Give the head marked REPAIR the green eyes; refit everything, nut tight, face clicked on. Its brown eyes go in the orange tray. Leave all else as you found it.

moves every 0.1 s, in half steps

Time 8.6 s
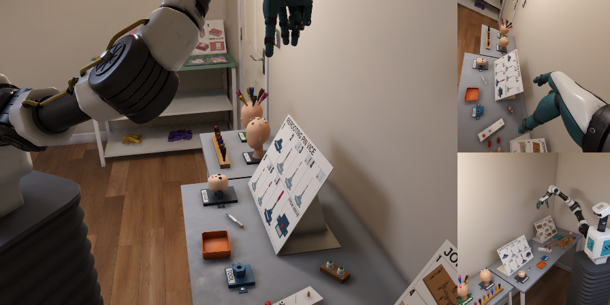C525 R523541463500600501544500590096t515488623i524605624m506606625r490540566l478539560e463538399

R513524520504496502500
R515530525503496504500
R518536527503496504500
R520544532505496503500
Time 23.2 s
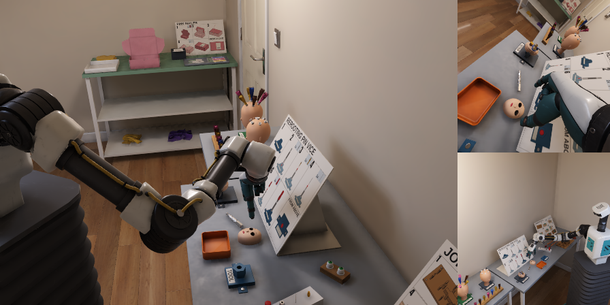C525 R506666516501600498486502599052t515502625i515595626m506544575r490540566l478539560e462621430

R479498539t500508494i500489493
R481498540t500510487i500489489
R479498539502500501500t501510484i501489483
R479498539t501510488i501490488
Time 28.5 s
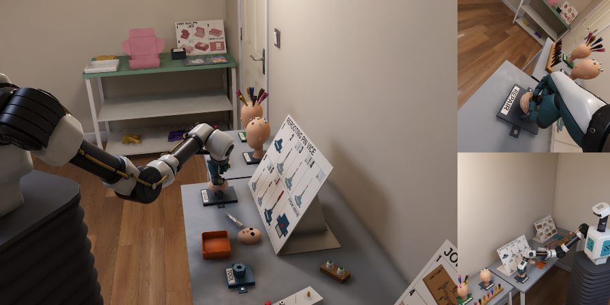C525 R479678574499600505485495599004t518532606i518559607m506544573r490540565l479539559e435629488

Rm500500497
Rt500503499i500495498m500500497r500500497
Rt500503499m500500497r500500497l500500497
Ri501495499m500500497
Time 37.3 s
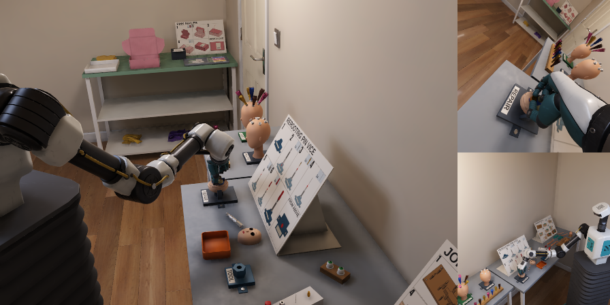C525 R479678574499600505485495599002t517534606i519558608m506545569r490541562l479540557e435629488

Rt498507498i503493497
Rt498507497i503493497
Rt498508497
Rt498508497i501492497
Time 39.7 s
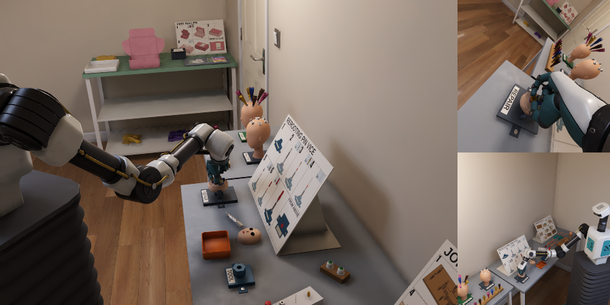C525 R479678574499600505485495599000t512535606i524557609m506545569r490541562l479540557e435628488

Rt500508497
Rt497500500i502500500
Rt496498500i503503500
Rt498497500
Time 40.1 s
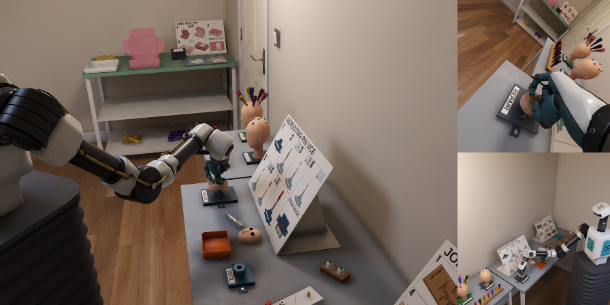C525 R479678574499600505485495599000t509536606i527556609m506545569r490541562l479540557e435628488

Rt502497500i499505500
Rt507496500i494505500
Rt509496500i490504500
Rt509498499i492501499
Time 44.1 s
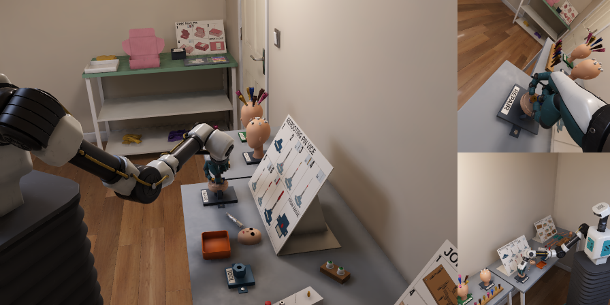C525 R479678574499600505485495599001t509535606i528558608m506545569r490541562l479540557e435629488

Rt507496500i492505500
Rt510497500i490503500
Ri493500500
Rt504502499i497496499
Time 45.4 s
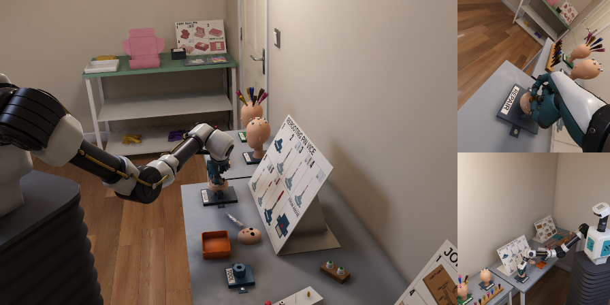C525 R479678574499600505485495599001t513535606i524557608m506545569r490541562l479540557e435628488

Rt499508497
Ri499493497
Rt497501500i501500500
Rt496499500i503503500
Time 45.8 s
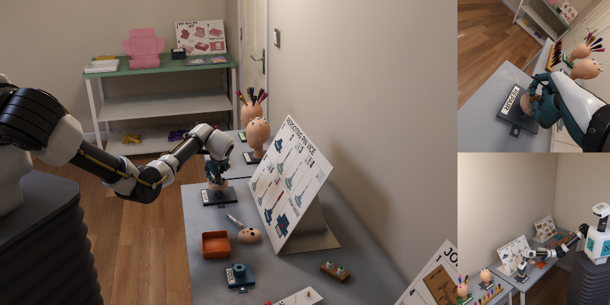C525 R479678574499600505485495599000t510536606i526556608m506545569r490541562l479540557e435628488

Rt497498500
Rt501497500i500505500
Rt506496500i494505500
Rt509496500i490504500
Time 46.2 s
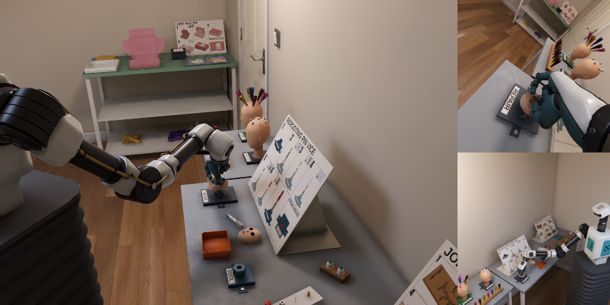C525 R479678574499600505485495599005t512533606i525562608m506545569r490541562l479540557e435628488

Rt509498500i491501500
Rt505501499i495498499
Rt502505499i499494498
Rt500507498i501491498
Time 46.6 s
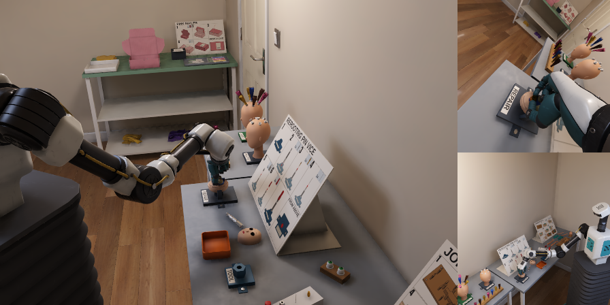C525 R479678574499600505485495599003t519534605i518560607m506545569r490541562l479540557e435629488

Rt499507499i501492498
hold
Rt498506498i502494497
Rt498506497
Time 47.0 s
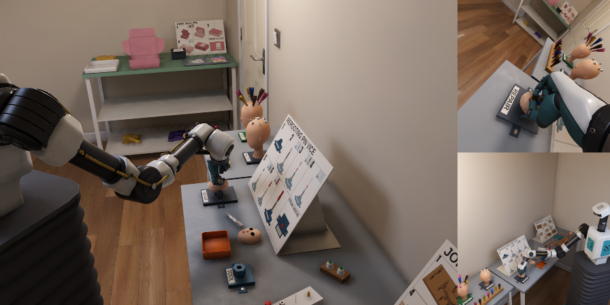C525 R479678574499600505485495599002t517534606i519559608m506545569r490541562l479540557e435628488

Rt497507497i503493497
Rt497507497i503493497
Rt497508497i503492497
hold
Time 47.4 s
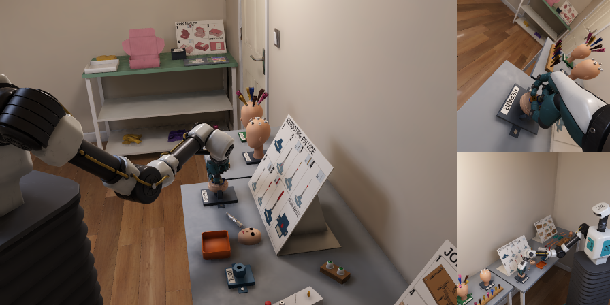C525 R479678574499600505485495599001t513535606i524558608m506545569r490541562l479540557e435628488

Rt499508497
Rt498502500i502499500
Rt496499500i503501500
Ri504503500
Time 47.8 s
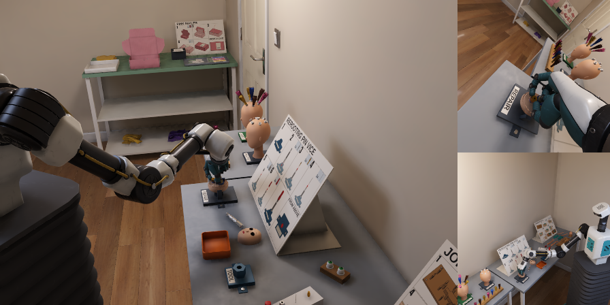C525 R479678574499600505485495599000t509536606i527557608m506545569r490541562l479540557e435629488

Rt499497500i501504500
Rt504497500i496505500
Rt508496500i491504500
Rt510497500i490503500
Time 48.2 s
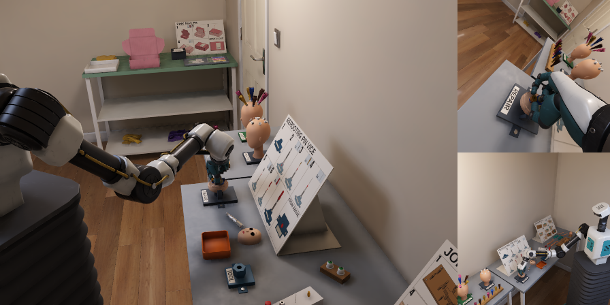C525 R479678574499600505485495599006t514532606i522562608m506545569r490541562l479540557e435628488

Rt507499500i493500500
Rt504503499i498495499
Rt501506499i501492498
Rt500508498i501491497
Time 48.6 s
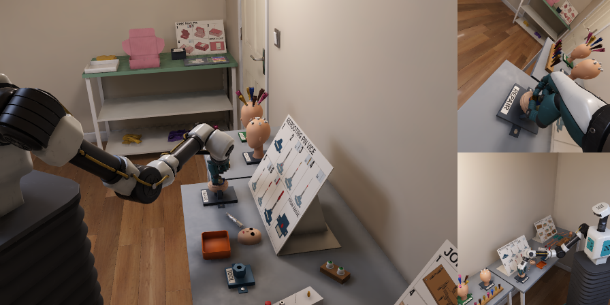C525 R479678574499600505485495599003t519534605i518559608m506545569r490541562l479540557e435629487

Rt498506499i501493498
Rt498506498
Ri502494497
Rt498507497i503493497
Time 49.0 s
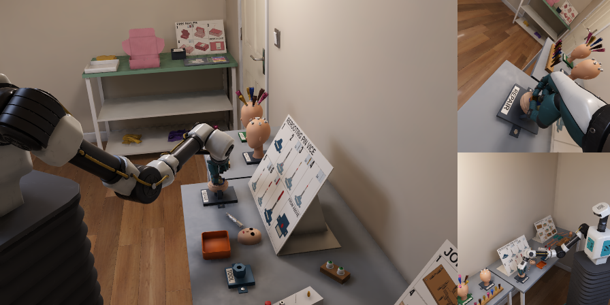C525 R479678574499600505485495599002t517534606i519558608m506545569r490541562l479540557e435628488

Rt497507497i503493497
Rt497508497i503493497
Ri502492497
Rt499508497
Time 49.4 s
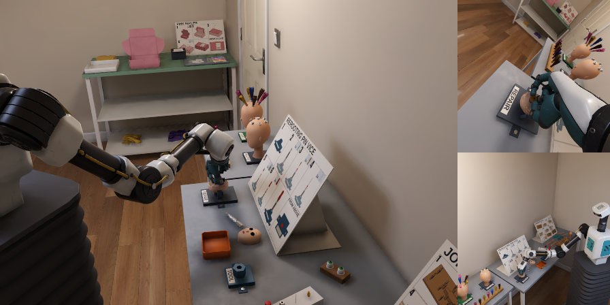C525 R479678574499600505485495599000t512535606i525557608m506545569r490541562l479540557e435628488

Rt500508497
Rt497500500i502500500
Rt495499500i503503500
Rt497498500
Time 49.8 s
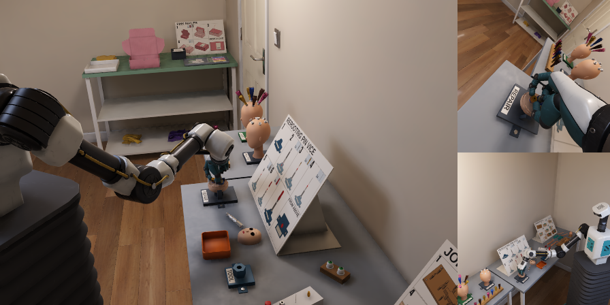C525 R479678574499600505485495599000t509536606i527556608m506545569r490541562l479540557e435628488

Rt502497500i499505500
Rt507496500i494505500
Rt510496500i490504500
Rt509498500i492501500
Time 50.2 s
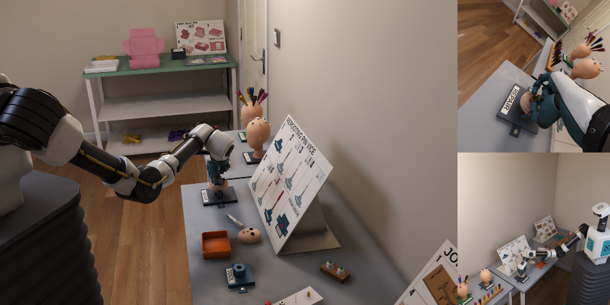C525 R479678574499600505485495599007t516532606i521563608m506545569r490541562l479540557e435628488

Rt505502499i496497499
Rt501505499i499493498
Rt500508498i501491497
Rt499507499
Rt498506498i501493498
Ri502493498
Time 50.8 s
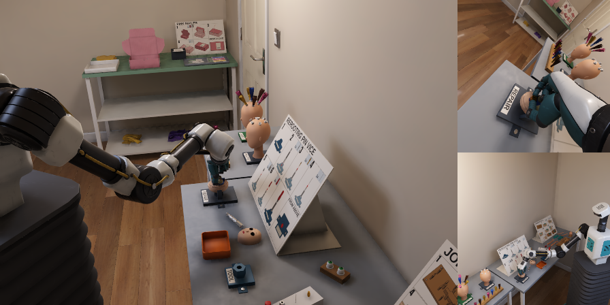C525 R479678574499600505485495599002t518534606i518559608m506545569r490541562l479540557e435628488

Rt498506497
Rt497507497i503493497
Ri503493496
Rt497508498
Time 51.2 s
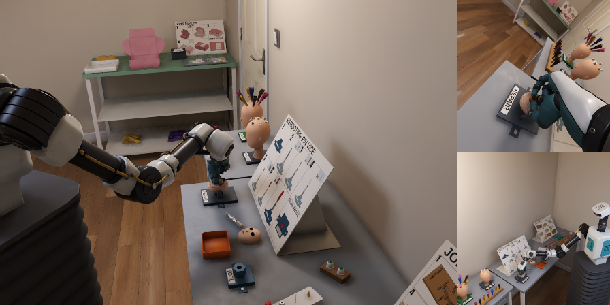C525 R479678574499600505485495599002t514534606i522558609m506545569r490541562l479540557e435628488

Rt498508498i501492497
hold
Rt497501500i502499500
Rt496499499i503502499
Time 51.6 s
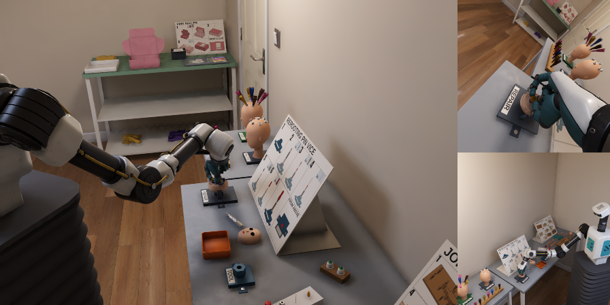C525 R479678574499600505485495599000t510536607i526556609m506545569r490541562l479540557e435628488

Rt497498499i504503499
Rt500497500i500504500
Rt505496500i495505500
Rt509496500i491504500
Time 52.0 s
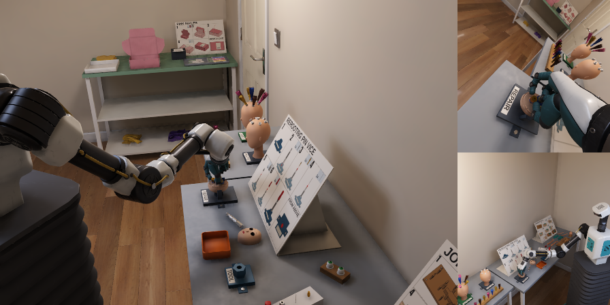C525 R479678574499600505485495599002t509535605i528559608m506545569r490541562l479540557e435628488

Rt510497500i491503500
Rt506500500i494499500
Rt502504499i498495499
Rt501507498i501491498
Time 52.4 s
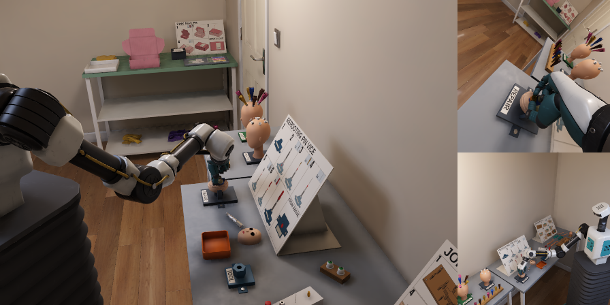C525 R479678574499600505485495599005t519532605i518561608m506545569r490541562l479540557e435628488

Rt499507498i502491497
Ri501493498
Rt498506498
Rt498506498i502494497
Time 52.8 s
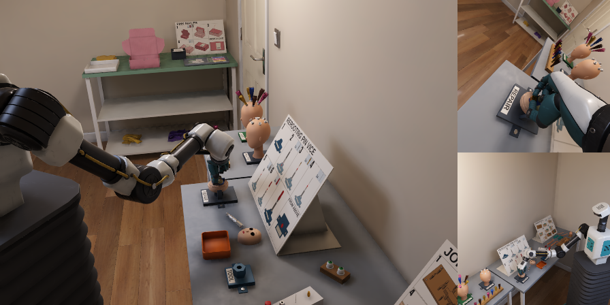C525 R479678574499600505485495599002t518534606i518558608m506545569r490541562l479540557e435628488

Rt497507498i503493497
Rt497507498i503493497
Rt497508497i502493497
Ri502492497
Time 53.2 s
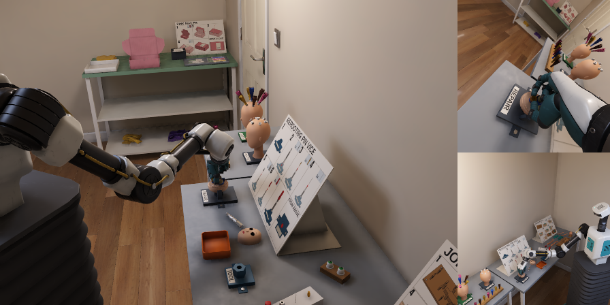C525 R479678574499600505485495599001t513535606i523558608m506545569r490541562l479540557e435628488

Rt499508497
Rt501507498
Rt500504499i500497498
Rt497499500i502502500
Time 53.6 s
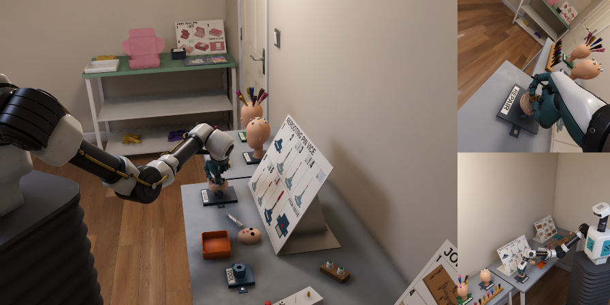C525 R479678574499600505485495599000t510536606i527555608m506545569r490541562l479540557e435628488

Rt496498500i503504500
Rt499497500i501504500
Rt503497500i497505500
Rt507496500i492504500
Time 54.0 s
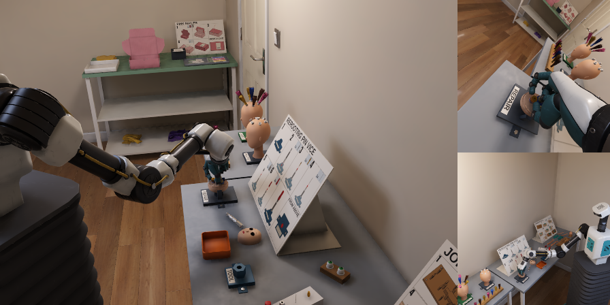C525 R479678574499600505485495599003t509534606i528560608m506545569r490541562l479540557e435628488

R498496499t509497500i491503500
Rt499500500i501500500
Rt501498501i499501500m500499504r500500502l500499501
Rt501498501i497502500m500499505r500499503l500500502
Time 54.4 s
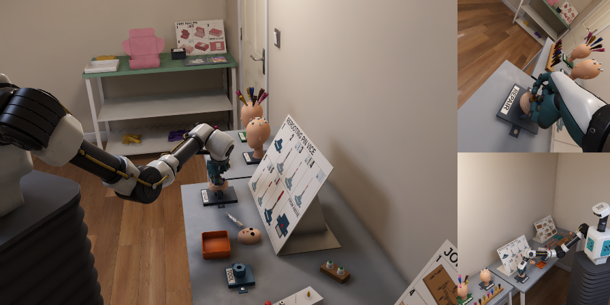C525 R479678574499600505485495599006t514532606i523562608m506544570r490541563l479540557e435629488

Rt504500501i495498500r500499503l500499503
Rt502505500i497495500
Rt501505500r500500501
Rt500504500i500494500
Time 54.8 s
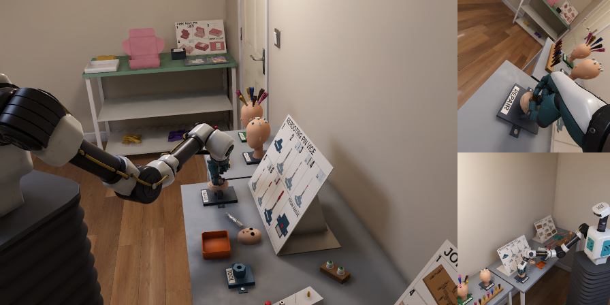C525 R479678574499600505485495599003t517533607i518560608m506543574r490540566l479539560e435629488

Rt500499499i500499499
Rt501502498i501497498m500500499r500500499l500500499
Rt501504497i501495497m500500497r500500497l501500497
hold
Rt501505498m500500497r500500497
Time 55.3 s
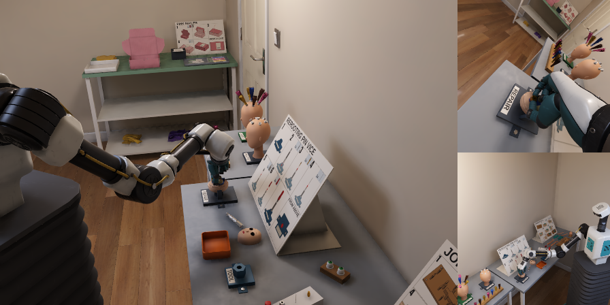C525 R479678574499600505485495599003t517533606i518558608m506544572r490540563l479539557e435628488

Ri501495498m500500497r500500497l501500497
Rm500500497
Rm500500497r500500497
Rm500500497r500500497l500500498
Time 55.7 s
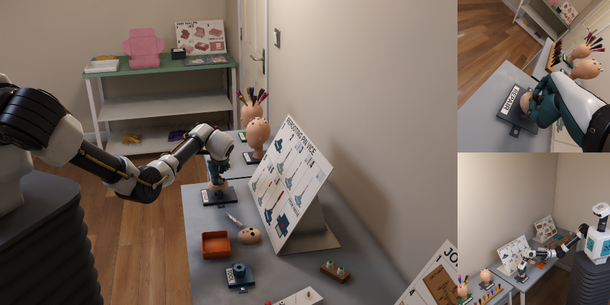C525 R479678574499600505485495599002t518533606i519558608m507544568r491540560l479539555e435629488

hold
Rm500500497r500501498l500500498
hold
hold
Rt500504498m500501498r499501499l500501499
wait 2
Rr500501499l500501499
hold
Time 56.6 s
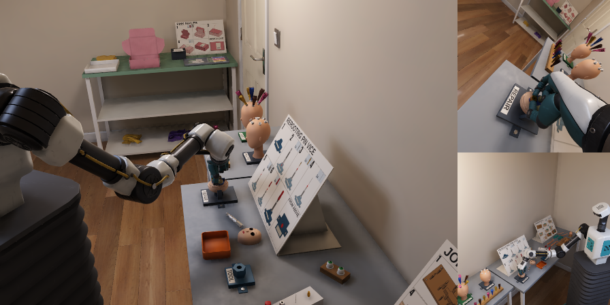C525 R479678574499600505485495599003t517533606i519558608m507545563r490541557l479540552e435629488

hold
R496494498r500501499l500501500
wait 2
Rt501506498
Rt500502499i500500499m500500501r500499501l500499501
Rt500498500i500505500m500500502r500499502l500499502
Rm500500503r500499503
Rt501498500m500500503l501500502
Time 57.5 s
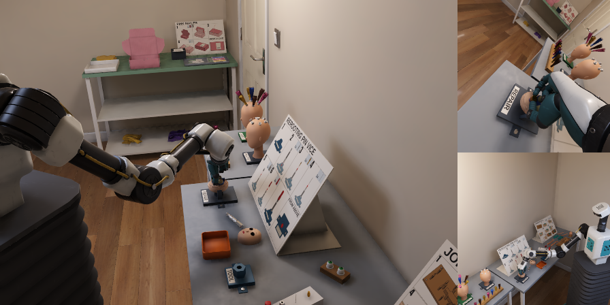C525 R479678574499600505485495599006t517532606i518562608m507545565r490542558l478541553e435629487

Ri499501500m500500503r500500502l501500502
Rr500500502
Rt501501500i499499500
Rt501503499i501496499m500500501l500500501
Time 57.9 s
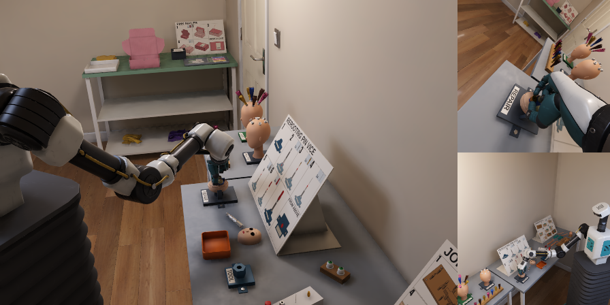C525 R479678574499600505485495599007t518532606i518563608m507545568r490541560l478541555e435629487

Rt500506498i501492498r500500501
Rt500508498i501491498m500500501
Rt499506498i501493498m500500501
Rt498506498
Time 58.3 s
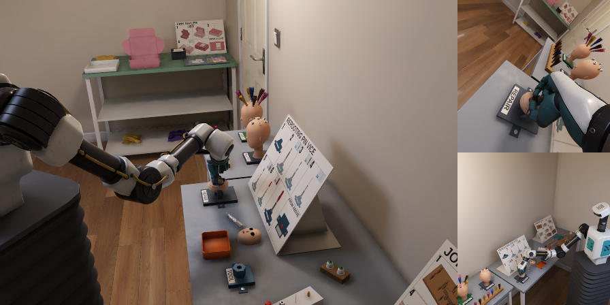C525 R479678574499600505485495599002t518534606i518559608m507544569r490541561l478541555e435629487

Ri502493497m500500501l500500501
Rt498506497i503493497r500500501
Rt497507497
Rt497508497i503493497
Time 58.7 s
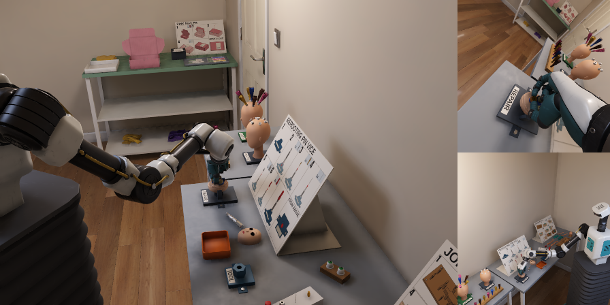C525 R479678574499600505485495599002t514534606i521558608m507544569r490541562l478541556e435629487

hold
Rt498509497i501492497
hold
Rt497501500i503499500
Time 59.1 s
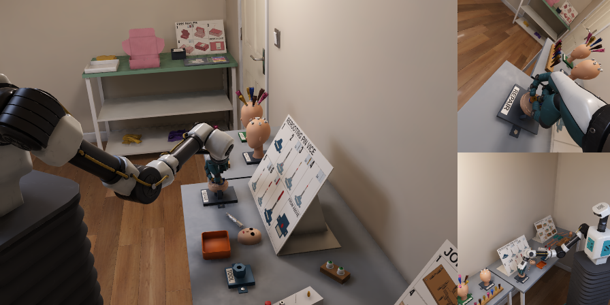C525 R478677574499600505485495599000t509536607i526556608m507544569r490541562l478541556e435629487

Rt496498500i503502500
Ri503503500
Rt501497500i499505500
Rt506496500i495505500
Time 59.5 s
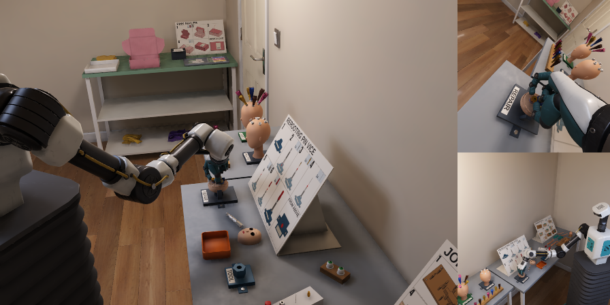C525 R478678574499600505485495599002t509535606i527560608m507544569r490541562l478541556e435629487

Rt510496500i491504500
Rt509498500i491502500
Rt506501499i495498499
Rt502504499i499494499
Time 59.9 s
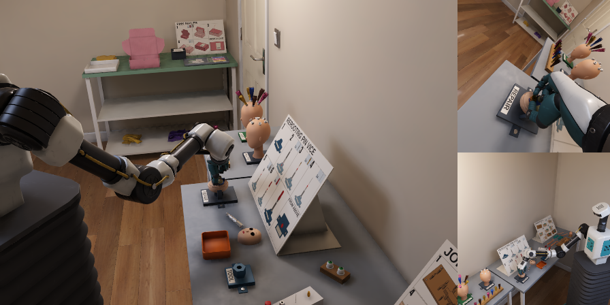C525 R479678574499600505485495599005t519532606i518562608m507544569r490541562l478541556e435629487

Rt500507498i501491498
Rt499507498i501492498
hold
Rt498506498i502493497
Rt498506498
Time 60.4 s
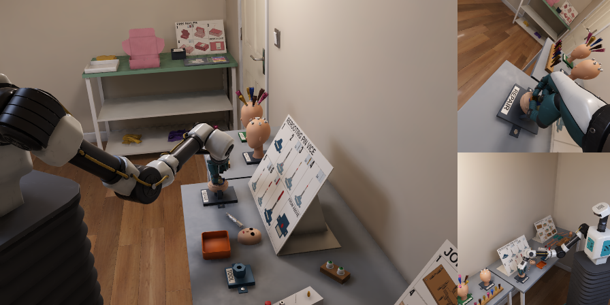C525 R479678574499600505485495599002t517534606i519559609m507544569r490541562l478541556e435629487

Rt497507498i503493497
Rt497507497i503493497
Rt497508497
Ri501492497
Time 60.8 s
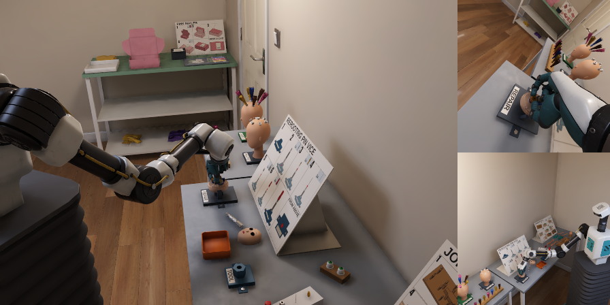C525 R478678574499600505485495599001t512535606i524557609m507544569r490541562l478541556e435629487

Rt499508498
Rt497502500i502498500
Rt496499500i504501500
Rt496498500i504503500
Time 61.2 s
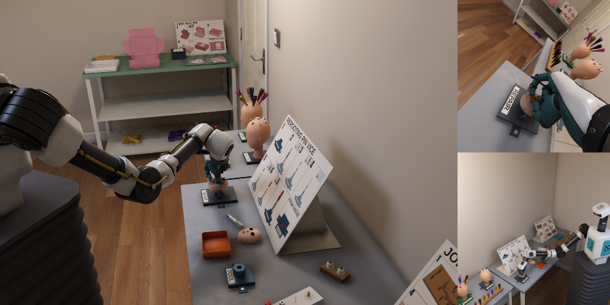C525 R479678574499600505485495599000t508536606i527556609m507544569r490541562l478541556e435629487

Rt499497500i501504500
Rt504496500i496505500
Rt508496500i491505500
Rt510497500i490503500
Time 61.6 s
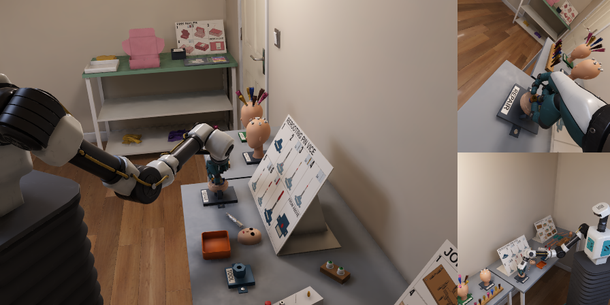C525 R479678574499600505485495599006t513532606i522563609m507544569r490541562l478541556e435629487

Rt507500499i494500499
Rt504503499i498495499
Rt501506499i501491498
Rt500507499i501491498
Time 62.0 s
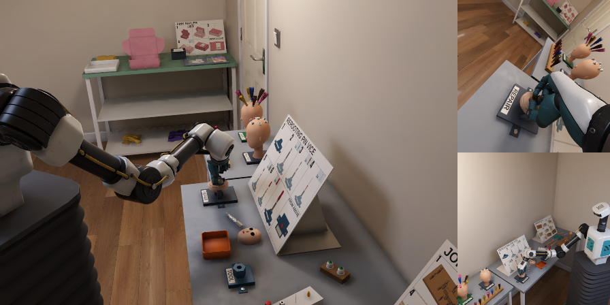C525 R479678574499600505485495599002t518534606i518558608m507544569r490541562l478541556e435629487

Rt499506499
Rt498506498i501494497
Ri502494497m500500501
Rt497506497i503493497
Rt497507497i503493497
